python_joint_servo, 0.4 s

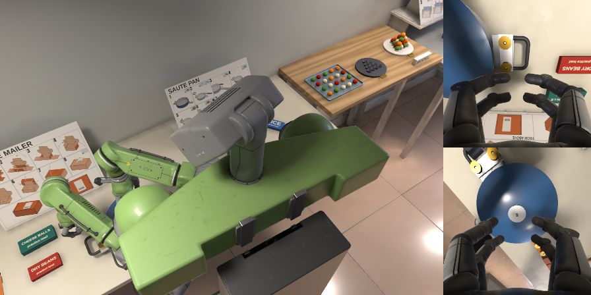R joints -50 26 61 16 133 130 -151, 437 223 1003, 0 0 -100, 90 -44 0, 56, tips 19 -39 147, 18 33 147, -18 33 147, -18 -32 147. L joints 30 -9 60 63 122 146 6, 457 410 942, 4 0 -100, -7 100 0, 21, tips 18 19 130, 18 -18 130, -18 -17 130, -18 18 130. Torso joints 758. Base. Camera -287 207 2041, 58 -28 -77, -47 -88 -3
right.servo_j([-0.870, 0.456, 1.068, 0.278, 2.325, 2.261, -2.636])
right.gripper.move(0.056)
right.move_thumb(0.019, -0.039, 0.147)
right.move_index(0.018, 0.033, 0.147)
right.move_middle(-0.018, 0.033, 0.147)
right.move_ring(-0.018, -0.032, 0.147)
left.servo_j([0.525, -0.158, 1.052, 1.102, 2.136, 2.555, 0.098])
left.gripper.move(0.021)
left.move_thumb(0.018, 0.019, 0.130)
left.move_index(0.018, -0.018, 0.130)
left.move_middle(-0.018, -0.017, 0.130)
left.move_ring(-0.018, 0.018, 0.130)
torso.move(0.758)
base.move(0.000, 0.000, 0.000)

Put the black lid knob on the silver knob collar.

right.gripper.move(0.041)
right.move_thumb(0.019, -0.030, 0.147)
right.move_index(0.018, 0.030, 0.147)
right.move_middle(-0.018, 0.030, 0.147)
right.move_ring(-0.018, -0.030, 0.146)
left.move_middle(-0.018, -0.018, 0.130)
